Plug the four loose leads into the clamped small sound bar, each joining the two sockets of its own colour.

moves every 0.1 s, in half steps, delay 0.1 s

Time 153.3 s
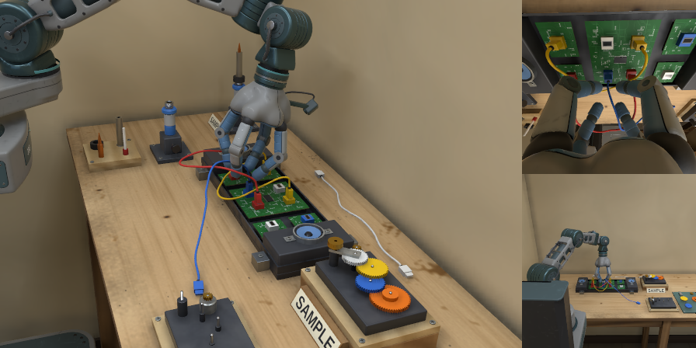C526 R496622504475596490458480411038t500471658i529500658m500528658r471500658e448539529

R473450421503570492500
R465482397502590496500
R463496390500596498500
R465502391498598498500
R467502391498598498500
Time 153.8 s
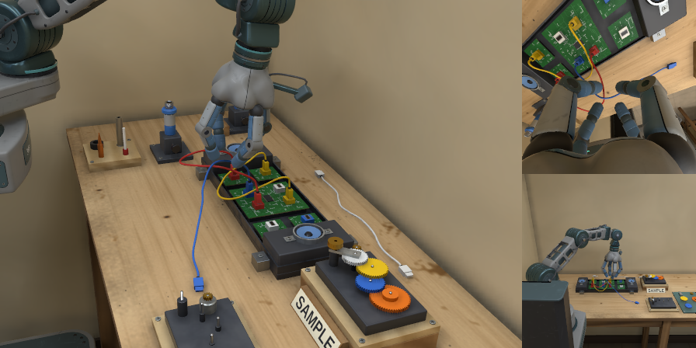C526 R489613482480598506411485458038t500471658i529500658m500528658r471500658e444544513

R467510391498596498500
R469526391498594498500
R474552403496586498500
R479578418496572498500
R485586441496552498500
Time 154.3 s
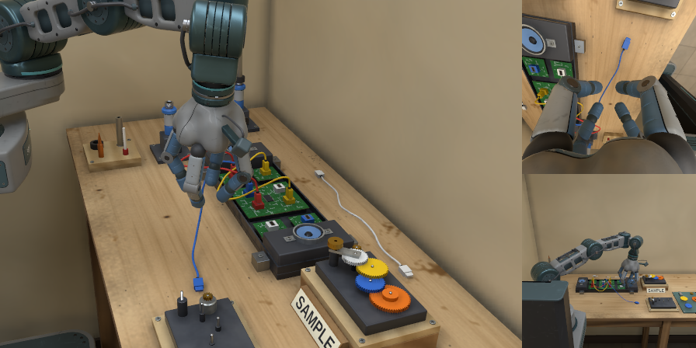C526 R482620456493598516409487538038t500471658i529500658m500528658r471500658e446561495

R489576459496536500500
R494550477496520500500
R497522492
hold
hold
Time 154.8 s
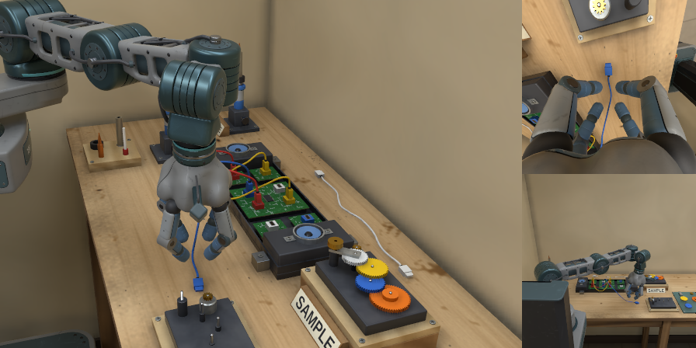C526 R480634448498599515420489559038t500471658i529500658m500528658r471500658e446574491

hold
R502518498500496500500
R502534498502494500500
R502542496502494500500
R500540498500494500500
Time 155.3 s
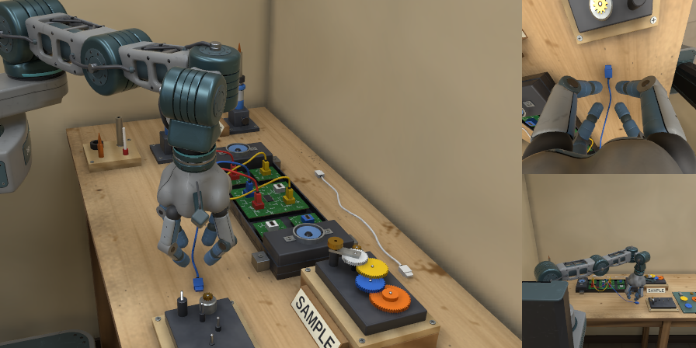C526 R480637448497599515419489557038t500471658i529500658m500528658r471500658e446577490

R500536500
R500530500
R500518498
R500508500
hold
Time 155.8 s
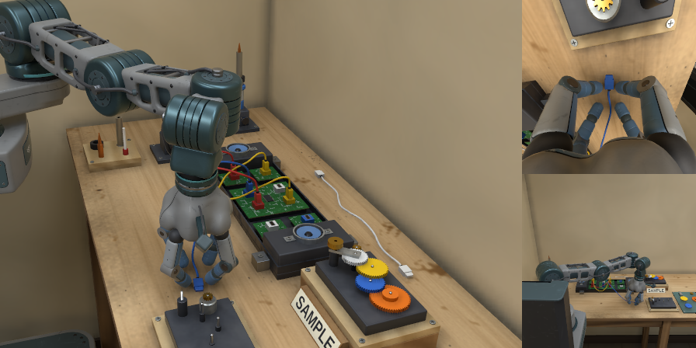C526 R480645447497599515417489555038t500472657i528500657m500528658r471500658e447584490

hold
Rt500505500i495500500m500494500r505500500
hold
Rt500505500i495500500r505500500
Rt500504500i495500500m500495500r505500500
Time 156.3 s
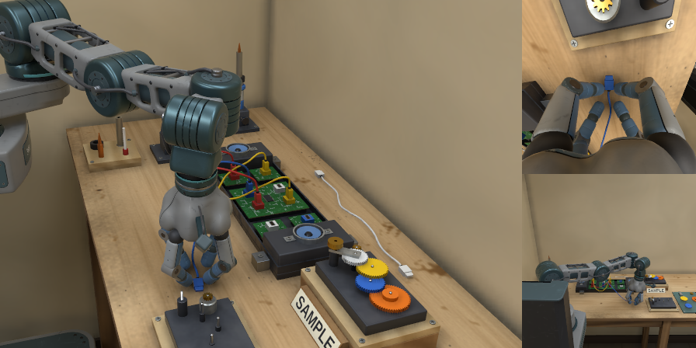C526 R480645447497599515417489555028t500477657i524500657m500523658r476500658e447585490

Rt500502500i497500499m500496499r503500499
Rt500502499i496500498m500495498r504500498
R500504502t500503499i496500498m500495498r504500498
hold
hold
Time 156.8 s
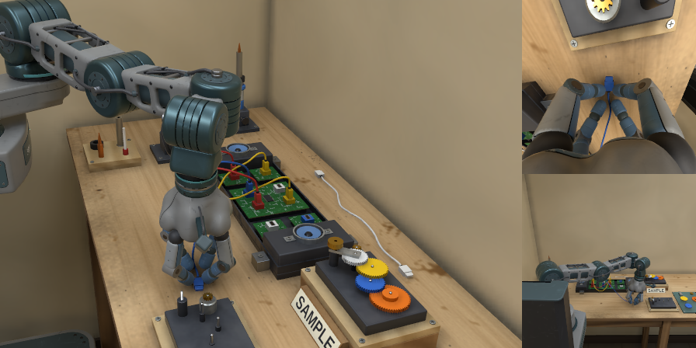C526 R480645447497599515417489555019t500479657i522500657m500517656r481500656e447585490

hold
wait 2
R500500502
R500494502
R503476506502494500500
R511454513500484500500
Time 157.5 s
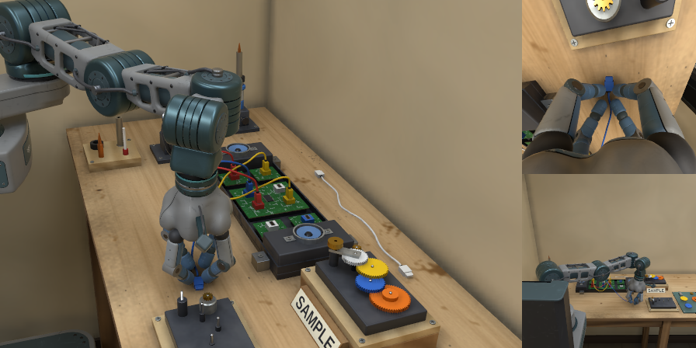C526 R480644447497599515417489554018t500479657i522500657m500516656r482500656e447584490

R526438528500464500500
R544432546500438500500
R559446561500416500500
R566472570500406500500
R561492563500412500500
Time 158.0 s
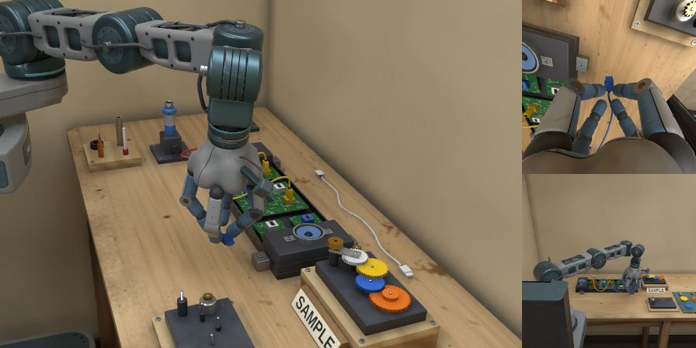C526 R490630458490599512401489507018t500479657i522500657m500516656r482500656e450568496

R552498551500430500500
R534498531500454498500
R515500513500478498500
R504500504
R500500500
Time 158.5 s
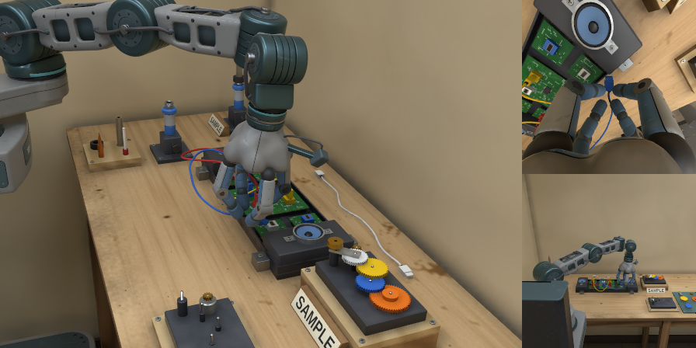C526 R499630467485599506408489463018t500479657i522500657m500516656r482500656e455563504

hold
hold
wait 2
R500500498
hold
hold
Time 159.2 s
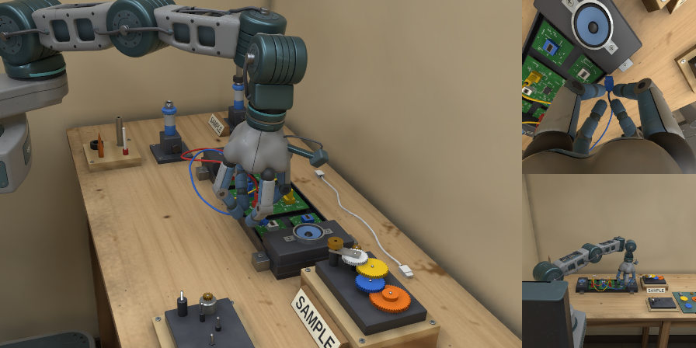C526 R499630467486599506408489463018t500479657i522500657m500516656r482500656e455563504

hold
R508504497498500496500
R517512493497500492500
R517518491497500492500
R513522493497500494500
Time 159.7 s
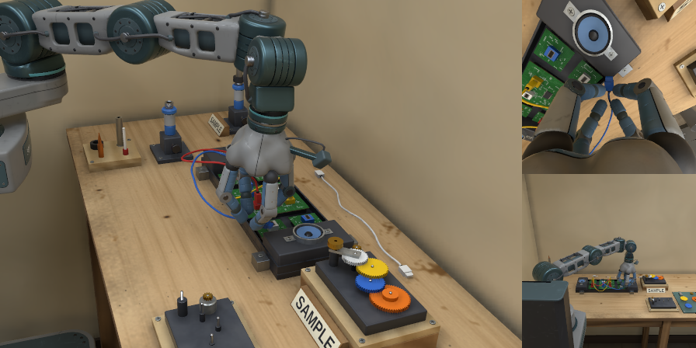C526 R502632465490599505407492463018t500479657i522500657m500516656r482500656e455568504

R508524497497500494500
R502522500497500492500
R498516502497500492500
R498514502499500494500
hold
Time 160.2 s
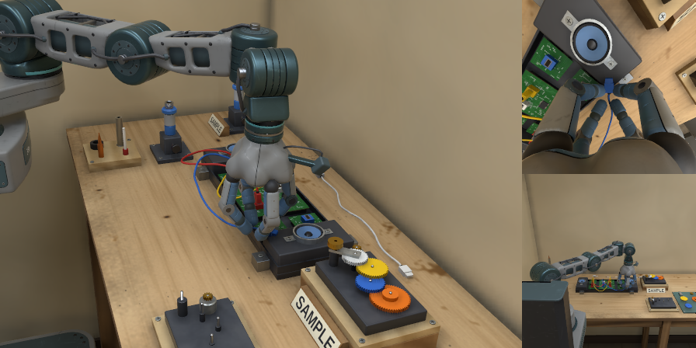C526 R503636465496600502407497463018t500479657i522500657m500516656r482500656e452577506

hold
hold
R500508502
R500508502500500500500
hold
hold
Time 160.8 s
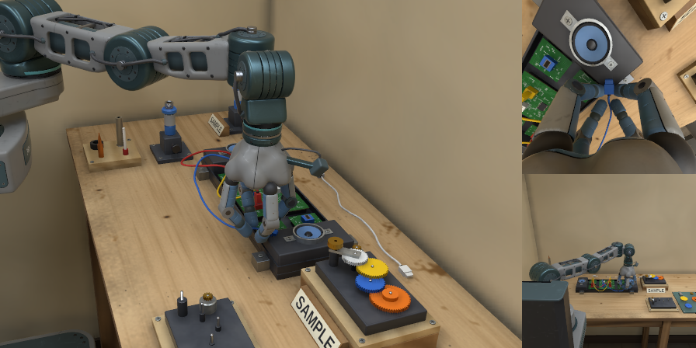C526 R503637465497600502407498464018t500479657i522500657m500516656r482500656e452578506

R500500502
R498494502502500504500
R494482503505500514500
R490472505510500525500
R485476507515500533500
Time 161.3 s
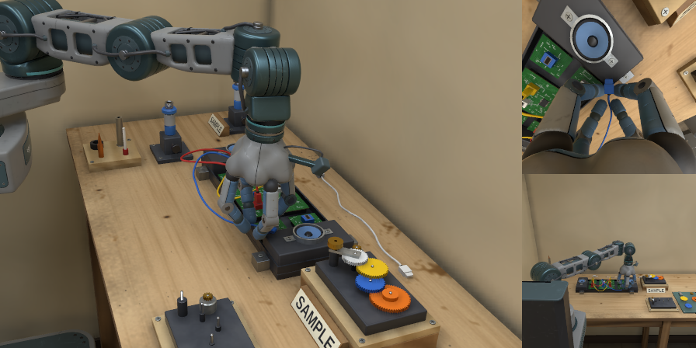C526 R502634466491599504407493463018t500479657i522500657m500516656r482500656e453574505

R483488507519500540500e547404444
R481498506519500540500e546424434
R479508506517500538500e544460433
R484514505514500529500e535492441
R492512503509500517500
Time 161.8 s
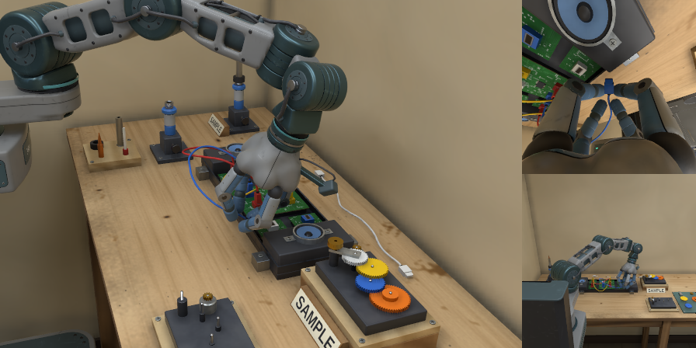C526 R497633468459589518414468460018t500479657i522500657m500516656r482500656e465553492

hold
R500500502
hold
hold
hold
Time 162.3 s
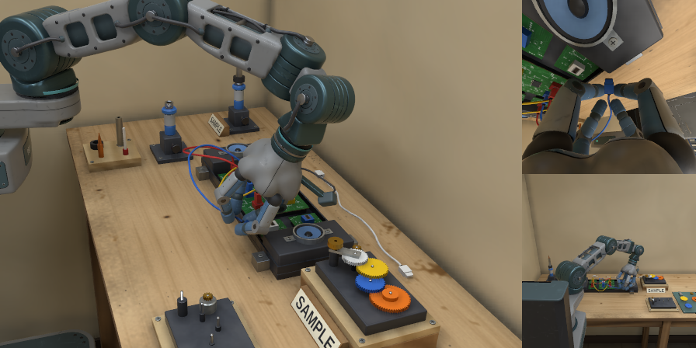C526 R496634468455587520416465459018t500479657i522500657m500516656r482500656e467554487

hold
Re496494496
Re491488491
hold
Re493488485
R502500498500500498500
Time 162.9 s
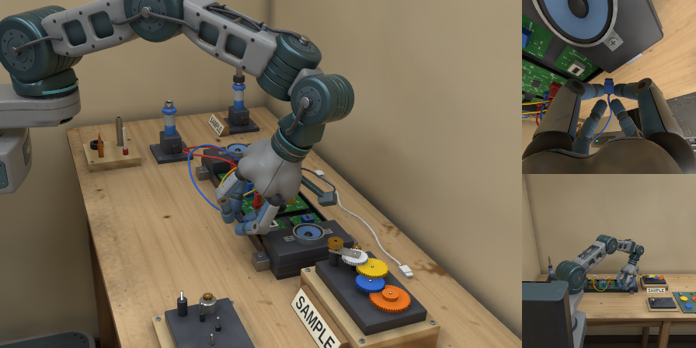C526 R496634468454587520416465459018t500479657i522500657m500516656r482500656e466551485

R506506495497502490500e486486497
R512512495495502486500
R514508495497500490500
R513504493497500494500
R508500495497500492500
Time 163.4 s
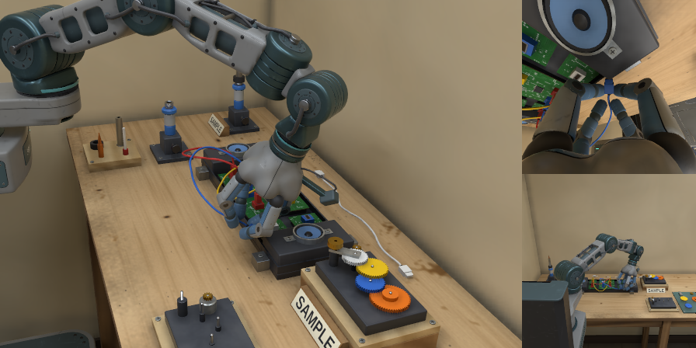C526 R498636467461590518413470461018t500479657i522500657m500516656r482500656e464550485

R504496500495500488500
R502496502493500485500
R498498500493500485500
R498498500493500485500
R500496500493500483500
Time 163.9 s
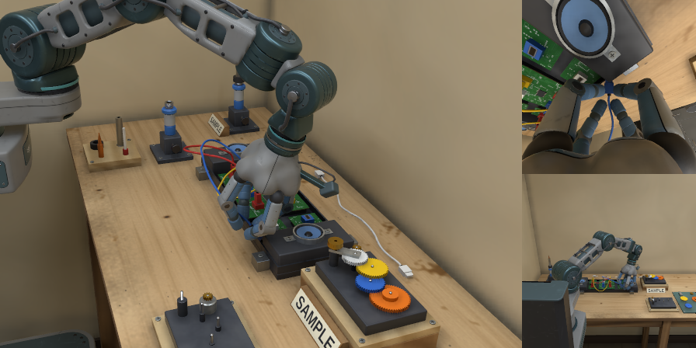C526 R499636467471595513410478462018t500479657i522500657m500516656r482500656e459544489

R500498500491500483500
R500498500493500485500
R500498500493500485500
R500498500493500485500
R500498500493500485500
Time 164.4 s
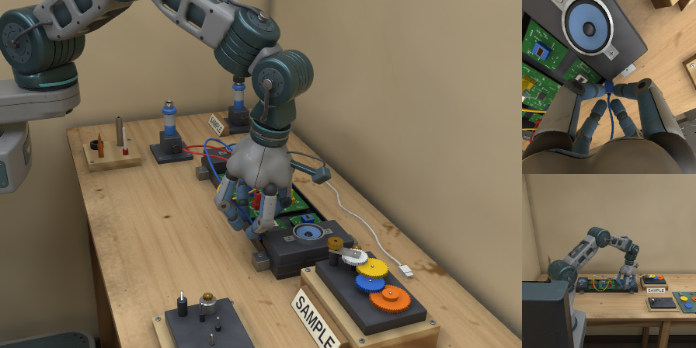C526 R500635466485599507408488463018t500479657i522500657m500516656r482500656e453537494

R500498500493500485500
R500498500493500483500
R500498500493500483500
R500498500493500485500
R500500500493500485500
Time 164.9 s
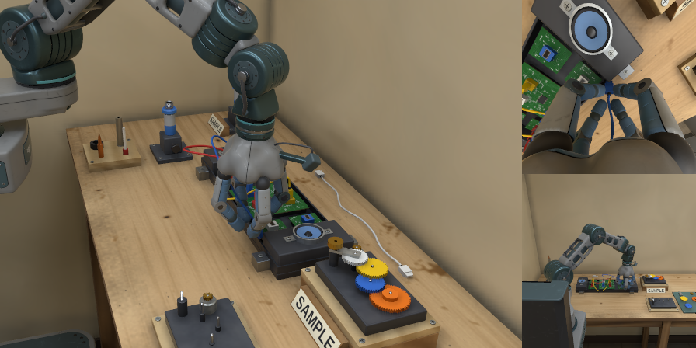C526 R500635466497600502407498464018t500479657i522500657m500516656r482500656e448533497

R500500500493500485500
R500498500493500485500
R502500500493500485500
R500500500493500487500
R494498501498500496500
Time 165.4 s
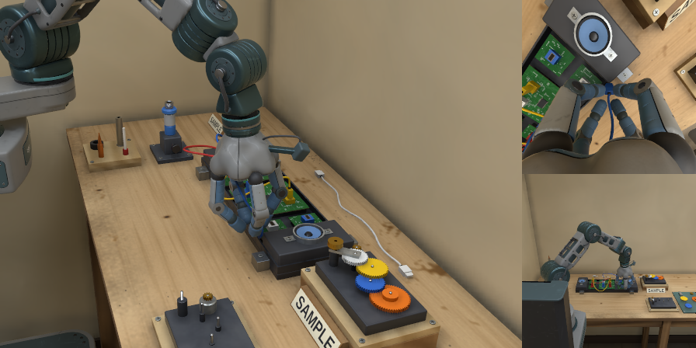C526 R500635466511599496407508463018t500479657i522500657m500516656r482500656e443530501

R492494503503500506500
R496484502508500519500
R498476502510500525500
R500482500507500517500
hold
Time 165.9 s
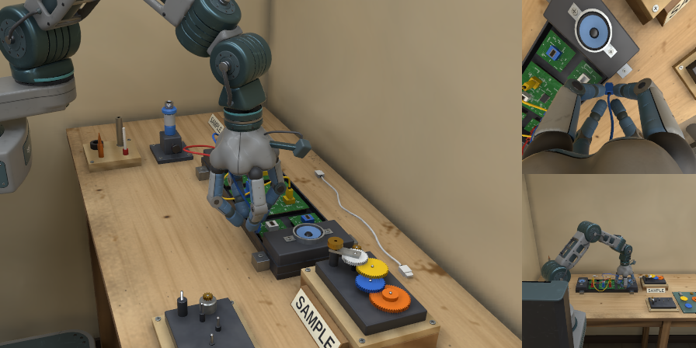C526 R499632467503600499407502464018t500479657i522500657m500516656r482500656e444530500

hold
hold
hold
R513496509501486506500t500503499i495500499r501500500
R531492519503468510500t500504498i492500498m500497499r504500499
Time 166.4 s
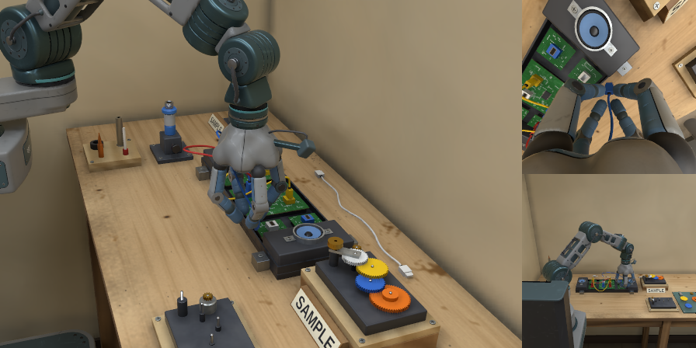C526 R499631467500600500407500463018t500479657i522500657m500516656r482500656e446531499

R552494530505450516500t500505498i492500497m500496498
R565496538504438522500t500506498i491500496m500495498r505500498
R573498542500430524500t500507497i489500495m500495497r505500498
R571500542498434522500t500508496i487500494m500495497r506500497
R551500534499452516500t500509496i486500493m500494497r506500497
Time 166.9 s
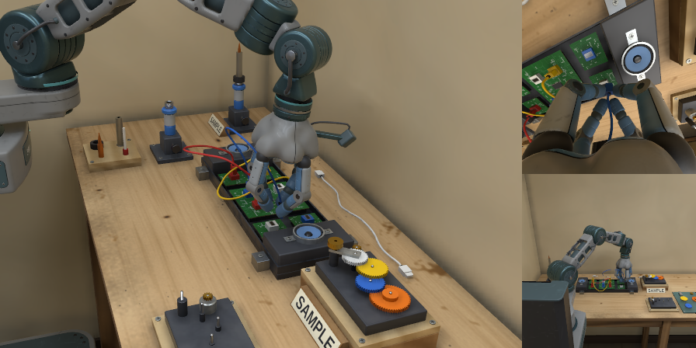C526 R512629474484599499433488426013t500480657i521500657m500512654r487500654e460540500

R530500521499472508500t500509495i484500492m500493496r507500496
R519500512498482504500t500508497i486500493m500496498r504500498
R517498511498484504500t500504498i491500496m500501500r499500500
R515502513498486504500t500503499i492500497m500502501r498500501
R505502506500492504500e506520482
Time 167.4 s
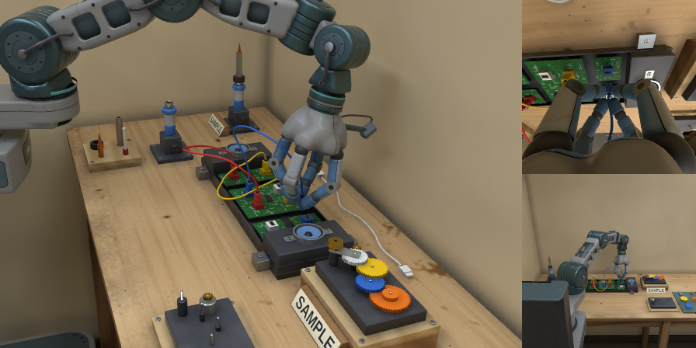C526 R521629480476597491459482411012t500480657i521500657m500511653r488500653e471550500

R500500504500496502500
hold
hold
hold
hold
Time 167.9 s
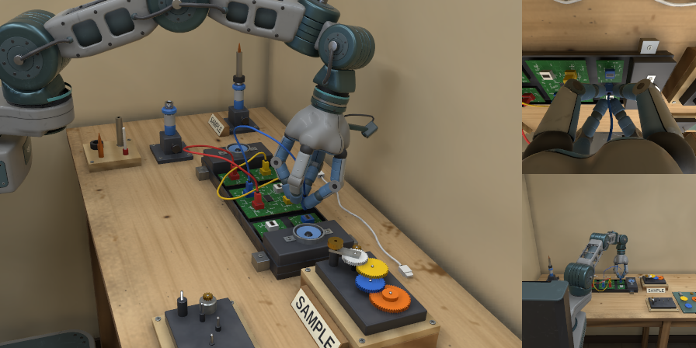C526 R521630481476597490462481410014t500479657i521500657m500512654r487500654e471551499

R506512499498500498500e497496506
R510522501498498496500e499494508
R506522503e497496508
R502514502500500498500t500506497i490500495m500498499r502500499
R502510500t500505498i492500496m500500501r500500499
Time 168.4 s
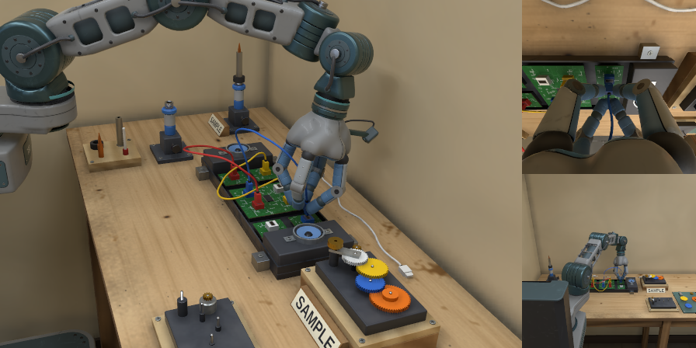C526 R522633481477597490462481409014t500479657i521500657m500512654r487500654e471551500

R502508500
R500508500r499500500
R498512500i491500496m500499499r501500500
R500514500t500506498i489500495m500497498r503500499
R500516500t500507497i488500494m500495497r505500498
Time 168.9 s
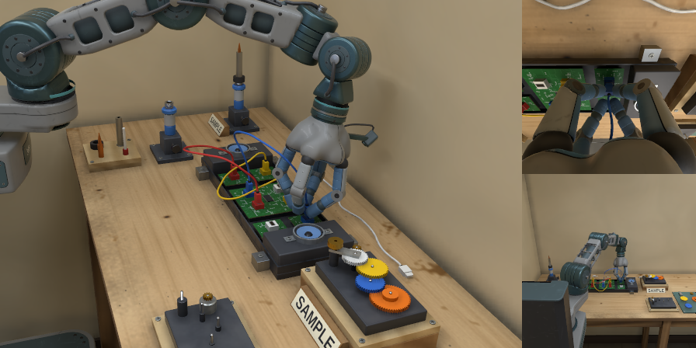C526 R523635481478597490462482410013t500480657i520500656m500512654r487500654e471551500

R498518500t500508497i486500494m500494497r506500498
R498518498t500509496i485500493m500493496r507500497
R498518498t500510495i483500492m500492495r508500496
R496518500
R496518500
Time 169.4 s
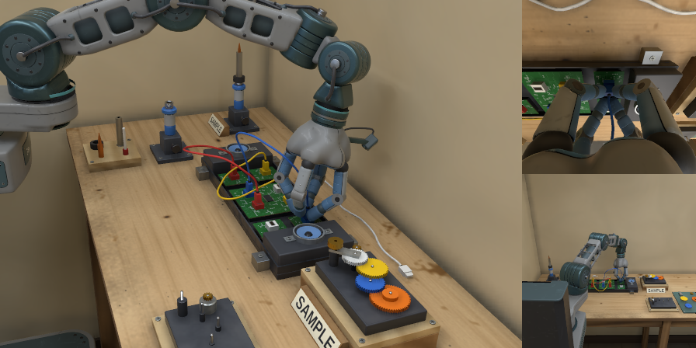C526 R523637481479597490462482409010t500481656i520500656m500510653r489500653e471551500

hold
hold
R496510498t500508497i487500494m500494497r505500497
R496502498t500503499i495500498m500498499r502500499
R496498500t500499500i501500500m500501500r499500500
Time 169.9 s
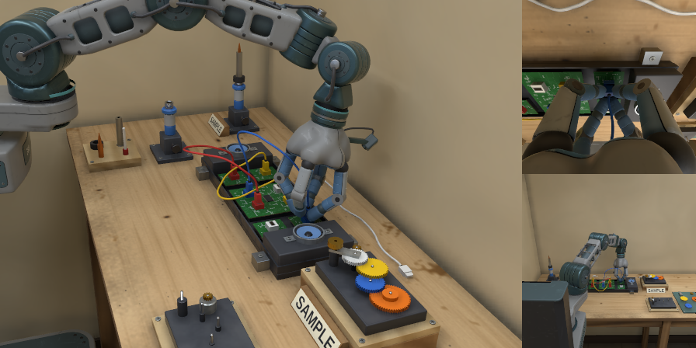C526 R523636481479597490462482409010t500481656i520500656m500510653r489500653e471551500

R496496500t500497500i503500500m500503500r497500500
R498496500t500496500i504500500m500505500r495500500
Rt500493500i506500500m500512502r489500502
R500494500t500493500i507500500m500513503r488500503
R500484500t500497501i503500501m500511503r490500503
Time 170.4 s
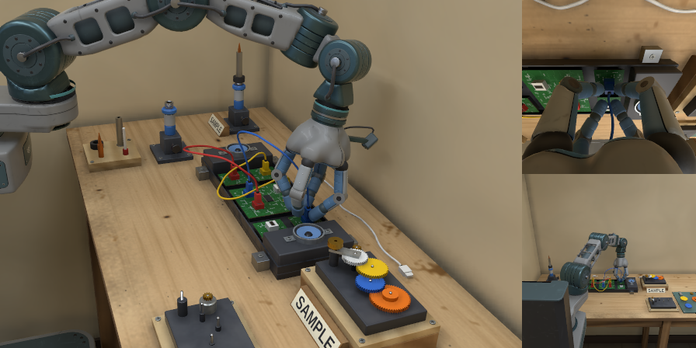C526 R523635481478597490462482409029t500472656i527500657m500520655r479500655e471551500

R498462498503500494500t500499501m500507502r493500502
R498440498505500490500
R496410498507500485500m500503501r497500501
R498394500510496481500
R503390506512482481500
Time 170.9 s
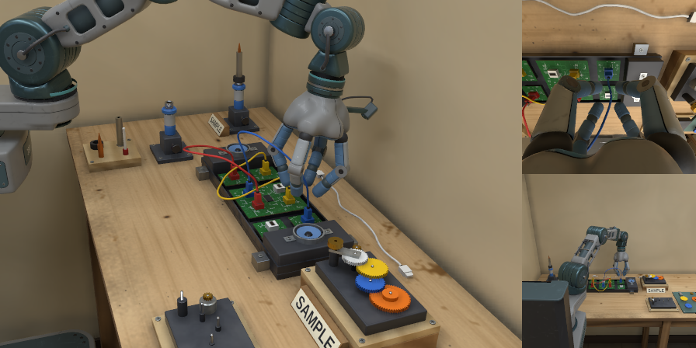C526 R523618481488599494461490408037t500471657i528500658m500528657r472500657e462536499

R513406517513464483500
R528448528511438489500
R539490537506418495500
R544518552502406496500
R543528562502406496500
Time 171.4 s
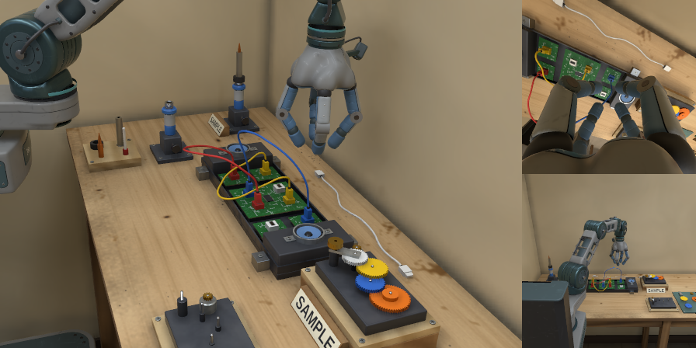C526 R529606487499600499509499400038t500471657i528500658m500528657r472500657e458531499

R534538577500408498500
R528552591498412498500
R521562604496418496500
R515564606495428494500
R503566603491444493500
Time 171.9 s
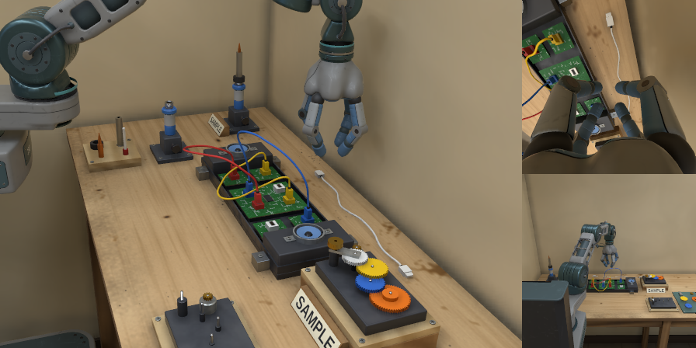C526 R537620512503600497581496441038t500471657i528500658m500528657r472500657e465539511

R498568598487460491500
R491562582485476491500
R489548559487488493500
R493526530492496495500
R497510510
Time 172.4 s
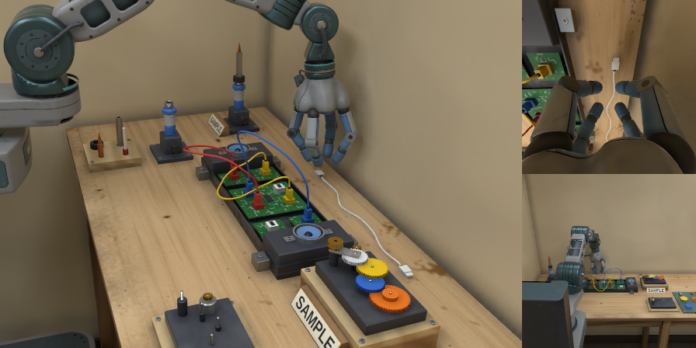C526 R536633530510599488591487461038t500471657i528500658m500528657r472500657e464542524

hold
R500500500500500500500
R500500500
hold
R502506504
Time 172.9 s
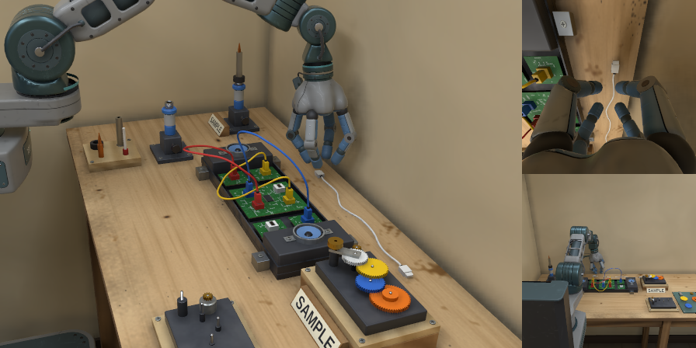C526 R536634531510599488591486461038t500471657i528500658m500528657r472500657e464542526

R505522512
R509534517
R509540517
R505538512
R503534508
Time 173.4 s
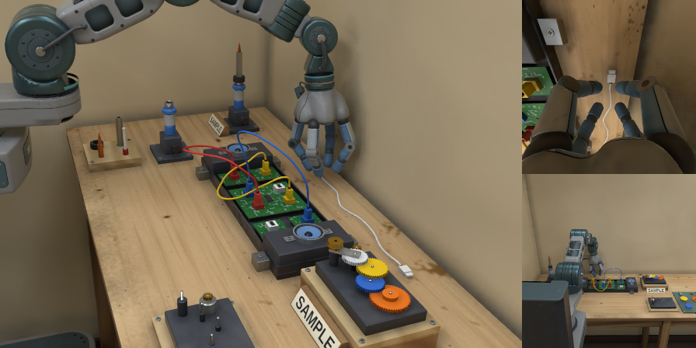C526 R537642534510599488591486461038t500471657i528500658m500528657r472500657e467548529

R502524502
R500512500
hold
hold
R500504500t500504500i495500500m500496500r504500500
hold
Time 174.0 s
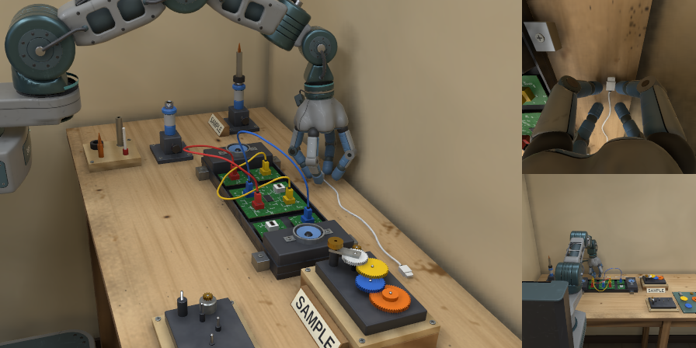C526 R537645535510599488591486461037t500472657i528500658m500528657r472500657e467550529

Ri495500500m500496500r504500500
R502504498t500503501i495500500m500496500r504500500
Rt500503501m500496500r504500500
Rt500503501m500496500r504500500
Rt500501499i496500498m500497499r503500499
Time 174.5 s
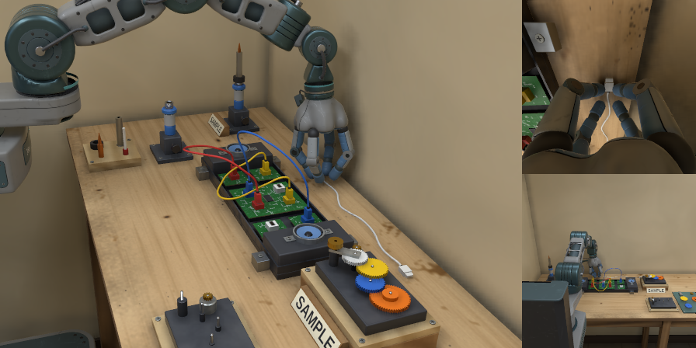C526 R538645535510599488591486461024t500478658i522500658m500521657r479500657e467550529

hold
R500498498t500503499i493500498m500496499r504500499
R500488500r503500499
R498474502
R493462509502498502500i496500498
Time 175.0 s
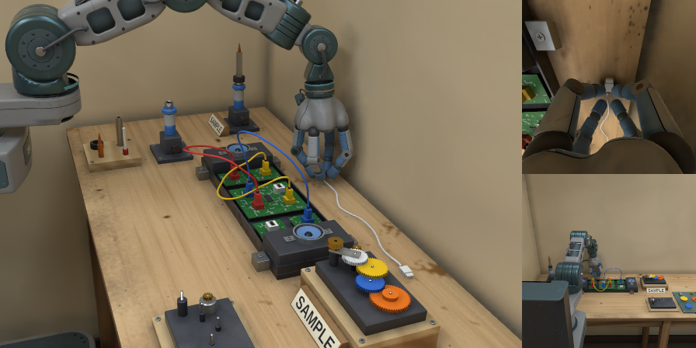C526 R538643535510599488591486461019t500480657i518500657m500517656r482500656e467549529

R477460530503490506500
R463462553507482509500t500499501i504500501m500503502r497500502
R450474572509476511500
R464488551507482507500m500503501
R486498521
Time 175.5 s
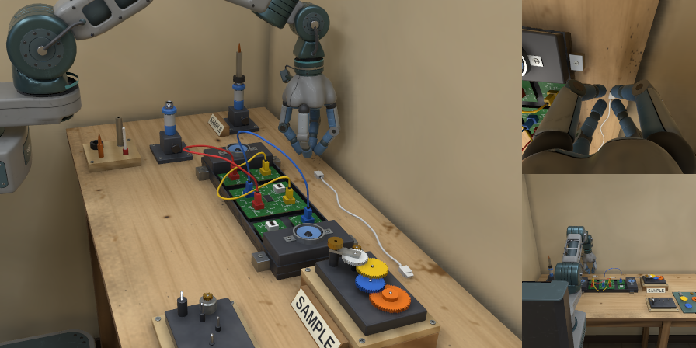C526 R529635547506600494596493473020t500480658i519500657m500519658r480500658e462541531

hold
R500500498500500500500t500498500i503500500m500502500r498500500
R505502486500504500500t500492500i508500500m500508500r492500500
R519502469498508500500
R530506450498514500500
